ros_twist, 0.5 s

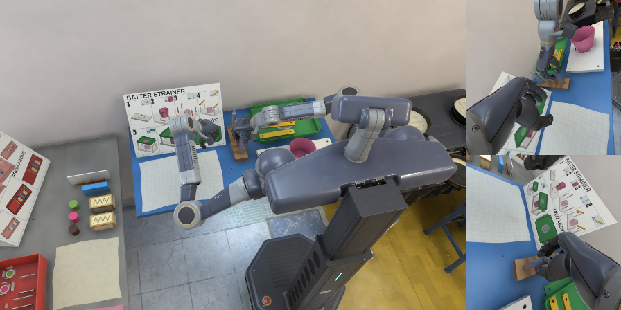R 463 216 134, 0 0 -100, 64 77 0, 16, tips 15 31 125, 23 62 126, 6 63 126, -10 40 66, -22 39 60. L 393 372 252, 0 0 -100, -65 76 0, 36, tips 15 -21 124, 21 -72 125, 4 -72 125, -12 -73 122, -28 -75 109. Base. Camera -473 493 1442, 55 -14 -83, -22 -98 2

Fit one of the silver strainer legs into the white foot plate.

right_twist: {linear: {x: 0.001, y: -0.001, z: -0.019}, angular: {x: 0.00, y: 0.00, z: 0.02}}
right_gripper: {position: 0.000}
right_thumb: {thumb_x: 0.002, thumb_y: 0.030, thumb_z: -0.011}
right_index: {index_x: -0.001, index_y: -0.016, index_z: -0.005}
right_middle: {middle_x: 0.000, middle_y: -0.014, middle_z: -0.007}
right_ring: {ring_x: 0.000, ring_y: 0.000, ring_z: -0.006}
right_little: {little_x: 0.001, little_y: 0.000, little_z: -0.005}
left_twist: {linear: {x: 0.000, y: 0.000, z: 0.000}, angular: {x: 0.00, y: 0.00, z: 0.00}}
left_gripper: {position: 0.036}
left_thumb: {thumb_x: 0.000, thumb_y: 0.000, thumb_z: 0.000}
left_index: {index_x: 0.000, index_y: 0.000, index_z: 0.000}
left_middle: {middle_x: 0.000, middle_y: 0.000, middle_z: 0.000}
left_ring: {ring_x: 0.000, ring_y: 0.000, ring_z: 0.000}
left_little: {little_x: 0.000, little_y: 0.000, little_z: 0.000}
cmd_vel: {linear: {x: 0.000, y: 0.000}, angular: {z: 0.000}}
